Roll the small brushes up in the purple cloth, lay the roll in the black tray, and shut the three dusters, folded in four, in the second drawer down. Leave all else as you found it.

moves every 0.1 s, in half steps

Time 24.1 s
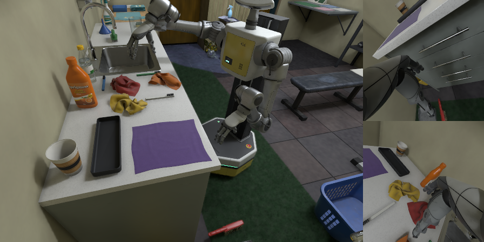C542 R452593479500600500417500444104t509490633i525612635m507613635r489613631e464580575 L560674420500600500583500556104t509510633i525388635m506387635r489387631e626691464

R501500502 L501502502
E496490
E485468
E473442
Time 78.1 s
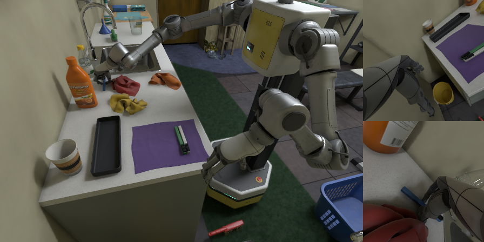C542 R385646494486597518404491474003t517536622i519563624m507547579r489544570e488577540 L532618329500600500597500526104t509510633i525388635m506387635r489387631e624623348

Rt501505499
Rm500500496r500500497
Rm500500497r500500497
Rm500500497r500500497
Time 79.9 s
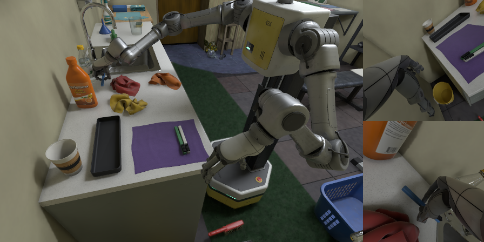C542 R385639494486597518404491475003t517536622i519564624m507548573r489545565e487573543 L532618329500600500597500526104t509510633i525388635m506387635r489387631e624623348

hold
R502500502
hold
hold
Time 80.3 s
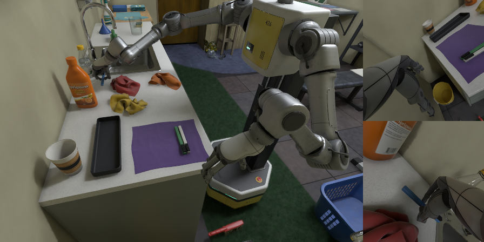C542 R385638494487597518404491475003t517536622i519564624m507548573r489545565e487573543 L532618329500600500597500526104t509510633i525388635m506387635r489387631e624623348

R508484502
R514466503
R522444504
R528434501e500454533
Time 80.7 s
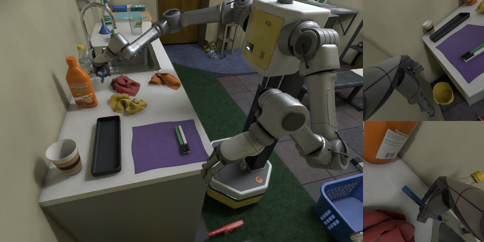C542 R387632494486597518404491475003t517536622i519564624m507548573r489545565e487570547 L532618329500600500597500526104t509510633i525388635m506387635r489387631e624623348

R536436493
R542450484
R550468471t500504499i501495498
R557482460m500500499r500500499
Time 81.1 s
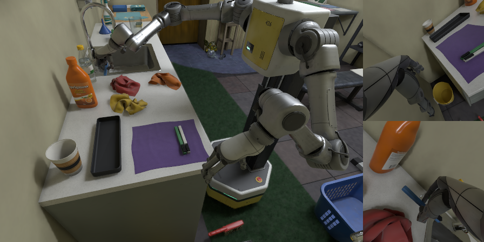C542 R395621491486597518404490475003t517536622i519563624m507548573r489545565e488563554 L532618329500600500597500526104t509510633i525388635m506387635r489387631e624623348

R562492453t500505499i501494498r500500498
R565498449m500500498e496494489
R567500448t501506498r500500498e495494485
R567500448m500500498e494498480
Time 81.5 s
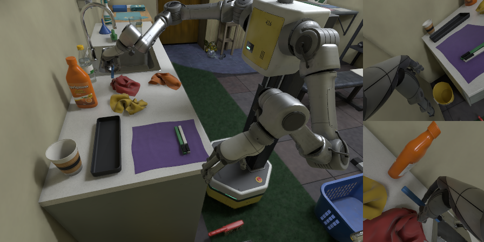C542 R408619481486597518404491475003t517536623i519563624m507548571r489545563e488562554 L532618329500600500597500526104t509510633i525388635m506387635r489387631e624623348

R565500447e494500478
R565498447e493498474
R566498445500502498500
R565498447
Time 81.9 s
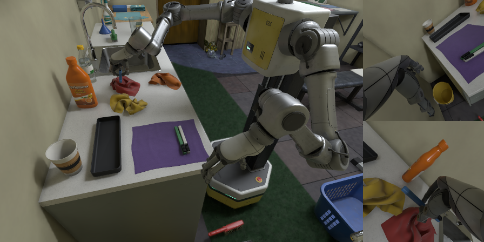C542 R421619469486597518404491475003t517537622i519563624m507548570r489545562e487563550 L532618329500600500597500526104t509510633i525388635m506387635r489387631e624623348

R565500447
R565500449
R565498447e493498460
R565498449t501505499e494498458
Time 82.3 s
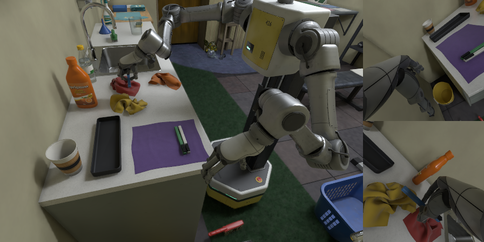C542 R434618458486597518403491476003t517537622i519563624m507548570r489545562e486564543 L532618329500600500597500526104t509510633i525388635m506387635r489387631e624623348

R565500447i501495497e495500454
R563504447
R560506444r500501500
R558510444i501496498
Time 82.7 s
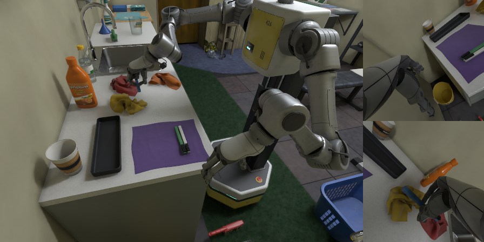C542 R447618446487597518403491476003t517536623i519563624m507548570r489545562e485566533 L532618329500600500597500526104t509510633i525388635m506387635r489387631e624623348

R556512442t501504499
R554514441i500497499m499500502r500499501e503506433
R554514439r500499502
R554514441m500500503
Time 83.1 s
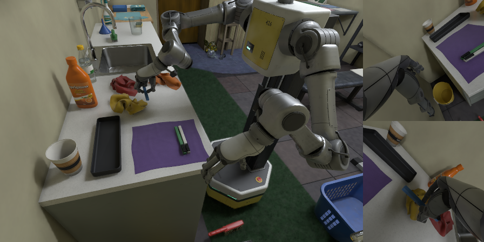C542 R459621433487597518403491476003t517537623i519563624m507548571r489545563e486569520 L532618329500600500597500526104t509510633i525388635m506387635r489387631e623623348

R554514439r500500502
R554514439
R554514441e516506428
R554514441e518502428
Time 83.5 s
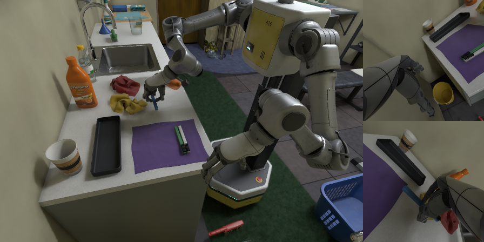C542 R470624420487597518403492476003t517537623i519563624m507548573r489545565e489572506 L532618329500600500597500526104t509510633i525388635m506387635r489387631e623623348

R554512441
R554512439
R554512439
R554514441
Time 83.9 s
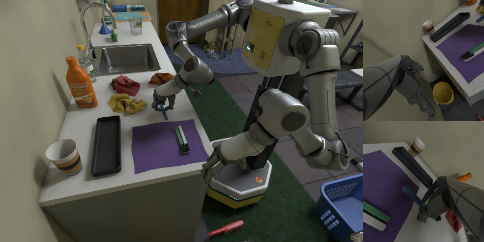C542 R481626407487597519403492476003t517537623i519563624m507548573r489545565e494575492 L532618329500600500597500526104t509510633i525388635m506387635r489387631e623623348

R554514441e534500431
R554514441
R554516441
R554520443e541494433
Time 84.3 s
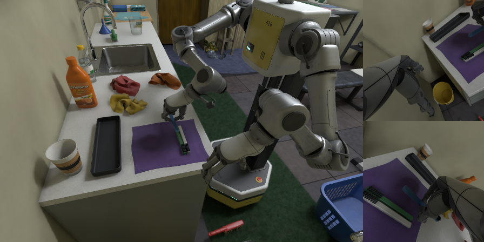C542 R492630394487597519403492476003t517537623i519563624m507548573r489545565e502576478 L532618329500600500597500526104t509510633i525388635m506387635r489387631e623623348

R546528450e536474438
R539536457e536468440
R526538468i501495498e529470453
R518532481m500500499r500500499e521476467
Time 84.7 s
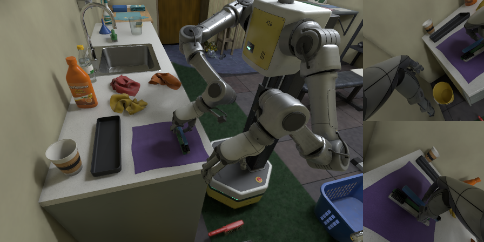C542 R500637384487597519403491476003t517537623i519563624m507548573r489545565e510571467 L532618329500600500597500526104t509510633i525388635m506387635r489387631e623623348

R509520494t501505498r500500498e512486482
Ri501494498m500500498
Ri501495498
Rt500503499i500497499
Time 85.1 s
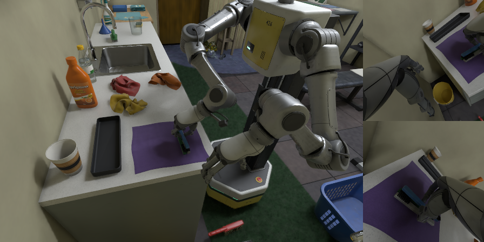C542 R501639383487597518403491476002t517537622i519563624m507548571r489545563e511570465 L532618329500600500597500526104t509510633i525388635m506387635r489387631e623623348

Rm500500501r500500501
R500504502
R500506502500502500500m500500502r500500502
R500508502
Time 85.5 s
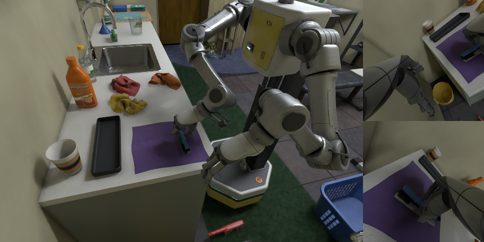C542 R501640383487597518403492476003t517537622i519563624m507548572r489545564e511570465 L532618329500600500597500526104t509510633i525388635m506387635r489387631e623623348

R500508502
R500506502
R500506502
hold
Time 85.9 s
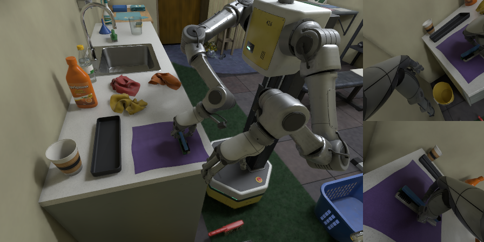C542 R500641383487597518403492477003t517537622i519563624m507547573r489545565e512571464 L532618329500600500597500526104t509510633i525388635m506387635r489387631e623623348

hold
hold
hold
Rt500502500i500498499
Rt500499500i500499500
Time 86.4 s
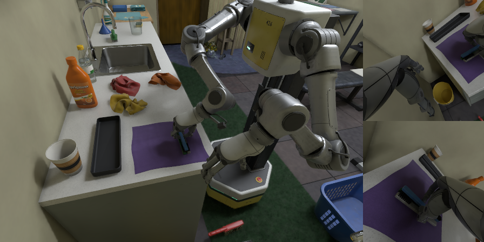C542 R500641383487597518403492477003t517537622i519563625m507548573r489545565e512571464 L532618329500600500597500526104t509510633i525388635m506387635r489387631e623623348

Ri500501500
hold
Rt500499500i500501500
Ri500502500
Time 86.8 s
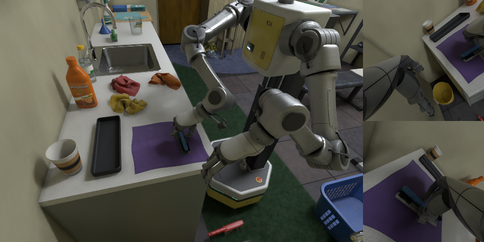C542 R500641383487597518403492477005t517535622i518565625m507548573r489545565e512571464 L532618329500600500597500526104t509510633i525388635m506387635r489387631e623623348

Rt499495500i499505500
Rt499494500i499507499m500500503r500499503
Rt499496500m500499505r500499504
Rm499500505r500499505
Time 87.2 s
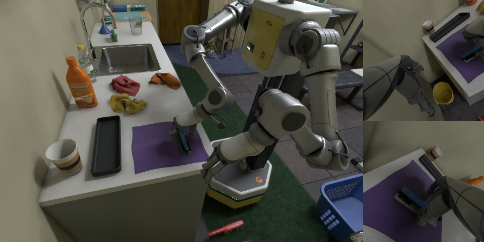C542 R500641383487597518403492477013t516530622i518572624m507547577r490544568e512571464 L532618329500600500597500526104t509510633i525388635m506387635r489387631e623623348

Rm499500504
hold
hold
Ri500499500
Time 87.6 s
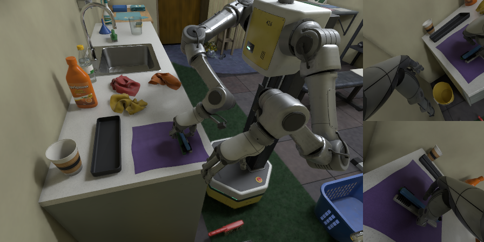C542 R500641383487597518403492477014t516530622i518573624m506547579r490544571e512571464 L532618329500600500597500526104t509510633i525388635m506387635r489387631e623623348

hold
hold
hold
R501490504
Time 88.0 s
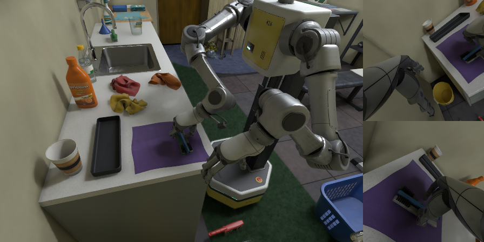C542 R500641383487597518403492477014t516530622i518572624m506547579r490544571e512571464 L532618329500600500597500526104t509510633i525388635m506387635r489387631e623623348

R503476505498500502500
R504462509e487458504
R505458515e485444503
R507462528496492501500e471448523
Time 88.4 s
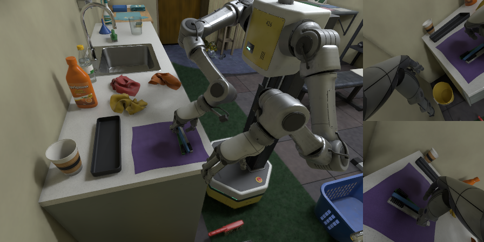C542 R501633385486598517403490476014t516530622i518572624m506547579r490544571e509565465 L532618329500600500597500526104t509510633i525388635m506387635r489387631e623623348

R512472541490486500500e459468543
R516484554488482500500e451480562
R517490560486482499500e453486566
R520494563486482499500
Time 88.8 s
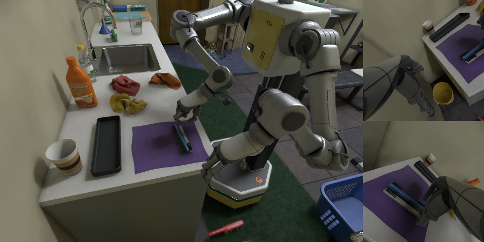C542 R504630395484599505407487465014t516530622i518572624m506547579r490544571e499560477 L532618329500600500597500526104t509510633i525388635m506387635r489387631e623623348

R520494563488480500500
R520496563488480500500
R519496561488482498500e467514577
R516498552490486498500
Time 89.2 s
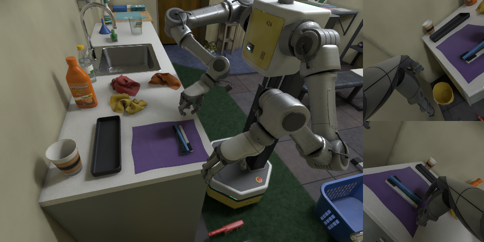C542 R508628407484599494413483454014t516530622i518572624m506547579r490544571e492561492 L532618329500600500597500526104t509510633i525388635m506387635r489387631e623623348

R511498539492490498500
R506500522496494499500
hold
hold
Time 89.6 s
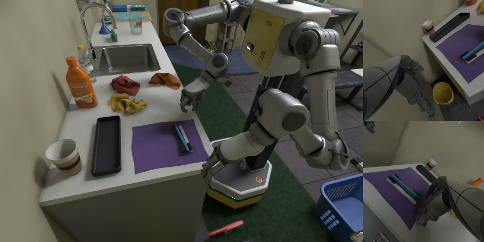C542 R509628410485598491414482451014t516530622i518572624m506547579r490544571e489562499 L532618329500600500597500526104t509510633i525388635m506387635r489387631e623623348

hold
hold
hold
hold
hold
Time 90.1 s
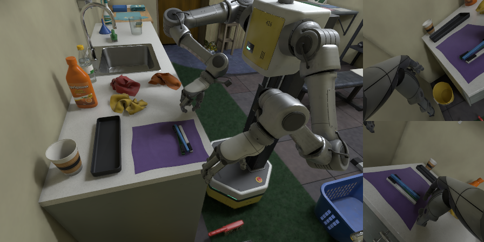C542 R509628410485598491414483451014t516530622i518572624m506547579r490544571e489562499 L532618329500600500597500526104t509510633i525388635m506387635r489387631e623623348

hold
Rt500499501i500501502m500500502
R501502504t498493507i499510508m500499511r500498506
Rt495479512i502524512m499512535r499502528
Rt494467510i506533508m498544550r498523552
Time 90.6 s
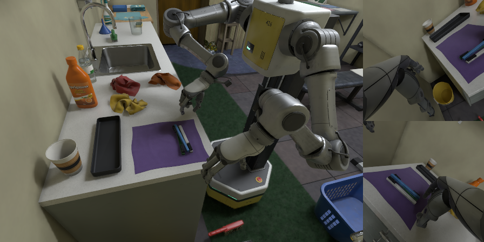C542 R509628410485598491414482451039t513516633i518591635m505551605r489542590e489562499 L532618329500600500597500526104t509510633i525388635m506387635r489387631e623623348

Rt495470503i507527502m500558541r496562552
Ri505511500r500561530
Rt499491498i503505499m502524502
Rm501513499r502516498
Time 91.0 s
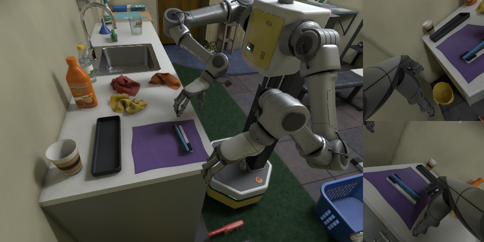C542 R509628410485598491414483451102t509490633i525610636m506606635r488605632e489562499 L532618329500600500597500526104t509510633i525388635m506387635r489387631e623623348

Rm500508500r501509499
Rt500502500m500499500r500503500
Rt501506501i500499500m500492501r500494500 L501502506t501496501i500504501m500504500r500504500
Rt501509501i500496500m500489500r500489500 L500504512500502500500t501493501i500507501m500507500r500507500
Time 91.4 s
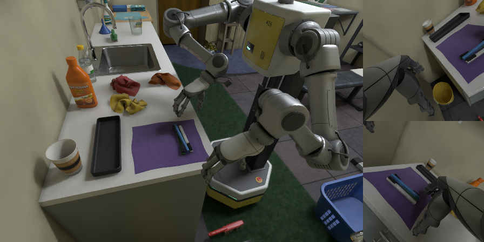C542 R509628410485598491414482451096t509494634i525606637m506606636r489607632e489562499 L532618330500600500597500526101t509508634i525390636m506390635r489389631e623623348

R502502502500502498500t502510500i500494499m500489500r500489500 L497506518500504500500t502490500i500510500m500510500r500510500
R502504500t502510500i500496498m500489500r500490500 L495508524500506502500t502490500i500510500m500511500r500510500
R504504501502502498500t502510500m500489500r500490500 L495510527500506502500t502490500i500509500m500511500r500511500
R504504503503502496500t502510500i500496499m500489500r500490500 L495510527500506500500t502490500i500510500m500511500r500511500
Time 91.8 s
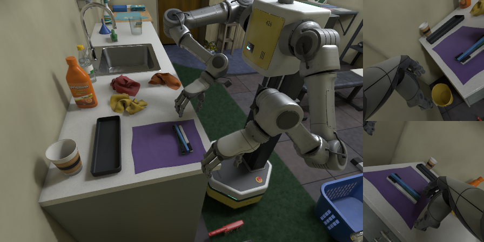C542 R509628410486599492413484452073t511507634i525600635m506592635r489593631e490563498 L530620334499600500598501522075t511495634i525403636m506403635r489403631e623624349

R504504503t502511500i500493500m500489500r500489500 L495510527500506500500t502490500i500510500m500511500r500511500
R502504502501502496500t502510500i500490500m500489500r500489500 L493510527500506502500t502490500i500510500m500511500r500511500
R504504503t502510500i500489500m500489500r500489500 L492510529500506502500t502490500i500509500m500511500r500511500
R504504503500502498500t502510500i500489500m500495500r500493500 L494510529500506500500t502490500i500510500m500511500r500511500
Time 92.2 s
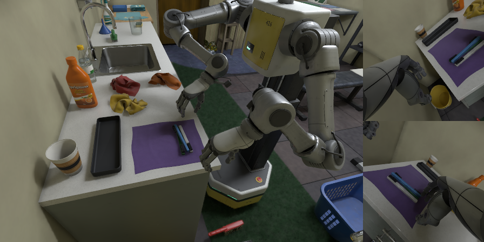C542 R510629410489599493413487453047t514520634i525588635m506578636r489579632e490563498 L528622339499600500598501517049t513482634i525416636m506418635r489417631e623626351

R504504503503502496500t501509500i500489500m500495500r500495500 L495510527500506500500t501491500i500510499m500510500r500511500
R504504501503502496500t500502500i500490500m500497500r500496500 L495510527500506502500t501492500i500506499m500505500r500505500
R502504500501502496500t500502500i500495500 L495510527500506502500t500498500i500505500m500504500r500504500
R504504503500502498500t500502500i500495500 L495510527t500497500r500501500
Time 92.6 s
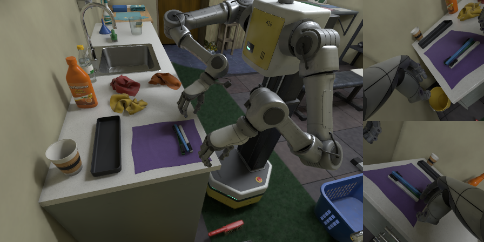C542 R510630410491599495412490454035t514525634i525577635m506574635r489574632e490563498 L527624345498600500599502513033t514475634i525425635m506425635r489425631e623627352

R504504503502502498500t500501500i500499500m500499500 L494510529500506500500t500497500i500501500
R504504503503502496500t500506499i500497499m500498499 L493510527500506502500t501486497i499507498m500504499
R502502500501502496500t500501500i500498500m501500500 L495510527500506502500t500499500i500501500m501500500
R504504503501502496500t500503500i500498500m500499500 L495510527500506502500m500499500
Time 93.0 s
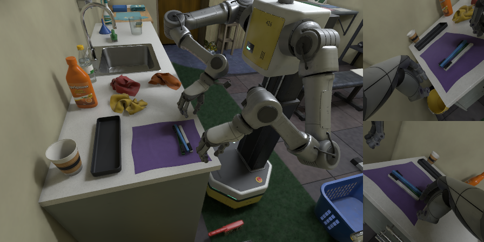C542 R510630410493600496411492456029t515528634i525574635m507573635r489574631e490564497 L526626350497600500600503509024t516468633i524428635m507428635r489425631e622629354

R504504503t500499501i500501501m500501501 L494510529500506500500
R504504503502502498500i500499500m500501500 L492510529500506500500
R504504501502504498500m500501500 L493510527500506502500
R504504501501504496500i500499500e501492494 L495512526500506502500e489510512
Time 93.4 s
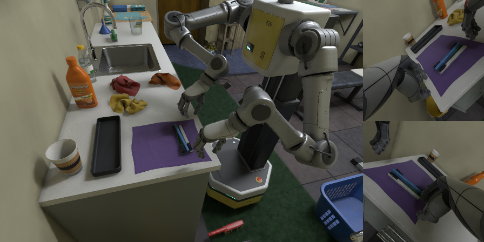C542 R511631410495600498410495458030t515528634i525573635m507574635r489574631e491564496 L524628355497600499600503505029t515472634i525427635m506426635r489425631e621630356

R502506500 L497514526
R500508502500500498500 L495516526500504500500
R501514504 L494520521
R502516502 L494522519
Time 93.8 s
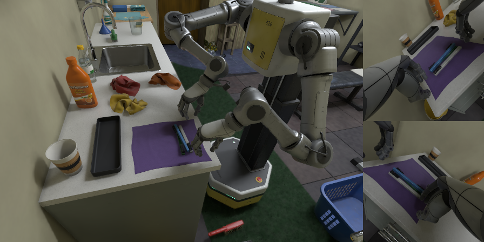C542 R511633410497600498409496458030t515528635i525574636m507574635r489574631e491565496 L522631360497600499600503503029t515472634i525427635m506426635r489425631e621632359

R500518502 L496524520
R500518502 L497522518
R501518504 L497522518
R502518502 L497524518
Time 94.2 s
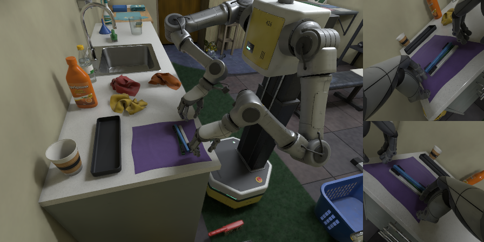C542 R511637410497600498409496458030t515528635i525574636m507574635r489574631e491567496 L521636363497600500600503503029t515472634i525427635m506426635r489425631e621635362

R500516502 L497522518
R500512502 L497516514
L500510508
R502504502
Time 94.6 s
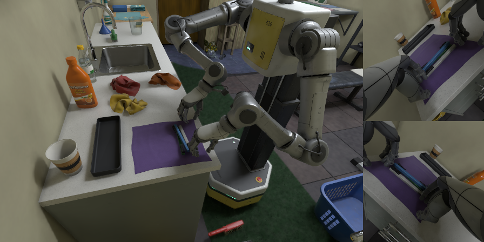C542 R511639410497600498409496458030t515528635i525574636m507574635r489574631e491569496 L521639365497600500600503503029t515472634i525427635m506426635r489425631e622636364

hold
hold
hold
R499508506 L500506500
R498514510 L503512496
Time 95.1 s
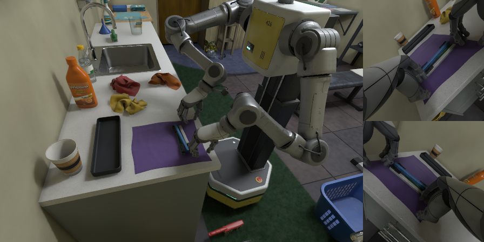C542 R510640410497600498409496458030t515528635i525574636m507574635r489574631e491569496 L521640365497600500600503503029t515472634i525427635m506426635r489425631e622636364

R498518512 L503516494
R498516510 L503516496
R499510506500502500500 L502510498500498500500
hold
